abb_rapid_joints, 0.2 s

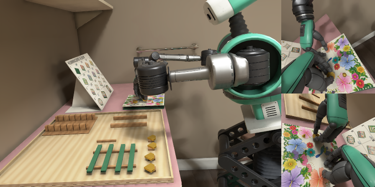R joints 76 64 -58 97 98 -65 -35, 565 -245 35, 0 0 -100, 50 86 0, 11, tips 15 34 124, 21 59 125, 4 60 125, -13 60 122, -28 62 109. L joints 101 14 -86 86 83 -56 3, 530 -142 50, 0 0 -100, -36 93 0, 10, tips 15 -35 124, 21 -59 125, 4 -59 126, -12 -54 122, -28 -55 109. Torso joints 135. Base. Camera 181 981 385, 31 -92 -26, -95 -30 -7
T_ROB_R: MoveAbsJ [76.4,64.2,-57.8,96.9,98.3,-65.1,-34.7], vmax, fine, tool0;
T_ROB_R: g_MoveTo 10.8;
T_ROB_R: Set_thumb [15.2,33.7,124.2];
T_ROB_R: Set_index [21.0,59.2,125.3];
T_ROB_R: Set_middle [4.2,59.9,125.0];
T_ROB_R: Set_ring [-12.7,59.7,122.0];
T_ROB_R: Set_little [-27.6,62.1,109.3];
T_ROB_L: MoveAbsJ [100.7,13.7,-86.0,85.7,82.8,-55.6,3.4], vmax, fine, tool0;
T_ROB_L: g_MoveTo 9.6;
T_ROB_L: Set_thumb [15.0,-34.7,123.6];
T_ROB_L: Set_index [20.6,-59.1,125.0];
T_ROB_L: Set_middle [4.0,-59.4,125.7];
T_ROB_L: Set_ring [-12.1,-54.1,121.7];
T_ROB_L: Set_little [-27.8,-55.3,109.1];
Set_torso [134.5];
Set_base [0.0,0.0,0.0];

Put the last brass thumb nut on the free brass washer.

T_ROB_R: MoveAbsJ [75.0,64.0,-58.7,96.0,97.9,-64.0,-35.9], vmax, fine, tool0;
T_ROB_R: g_MoveTo 16.1;
T_ROB_R: Set_thumb [15.0,29.3,125.3];
T_ROB_R: Set_index [21.0,61.9,125.7];
T_ROB_R: Set_middle [4.3,59.8,125.6];
T_ROB_R: Set_little [-27.5,62.0,109.3];
T_ROB_L: MoveAbsJ [99.9,13.2,-86.3,84.4,82.4,-55.0,2.6], vmax, fine, tool0;
T_ROB_L: g_MoveTo 0.0;
T_ROB_L: Set_thumb [16.9,-53.6,116.9];
T_ROB_L: Set_index [20.8,-50.9,122.5];
T_ROB_L: Set_middle [4.7,-52.9,123.5];
T_ROB_L: Set_ring [-12.2,-54.5,121.7];
T_ROB_L: Set_little [-27.7,-55.8,109.1];
Set_torso [133.5];
